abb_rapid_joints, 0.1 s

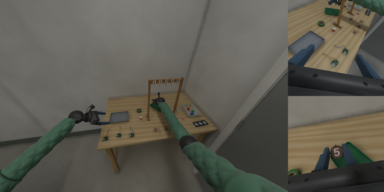R joints 42 7 -21 52 -156 33 -5, 1127 -158 879, 82 22 -53, 25 -97 -1, 33. L joints 9 51 -16 116 80 -53 146, 705 297 1023, 45 -69 -57, -84 -54 -2, 110. Torso joints 849. Camera 153 3 1626, 82 -3 -57, -3 -100 0
T_ROB_R: MoveAbsJ [42.1,7.3,-21.2,52.3,-155.7,32.8,-5.3], vmax, fine, tool0;
T_ROB_R: g_MoveTo 33.4;
T_ROB_L: MoveAbsJ [9.2,51.4,-16.0,115.6,80.3,-53.1,145.7], vmax, fine, tool0;
T_ROB_L: g_MoveTo 110.0;
Set_torso [849.4];

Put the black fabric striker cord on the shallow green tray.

T_ROB_R: MoveAbsJ [41.3,9.1,-22.1,52.8,-155.1,40.1,-4.9], vmax, fine, tool0;
T_ROB_R: g_MoveTo 23.7;
T_ROB_L: MoveAbsJ [9.3,51.3,-16.1,115.5,80.3,-53.1,145.6], vmax, fine, tool0;
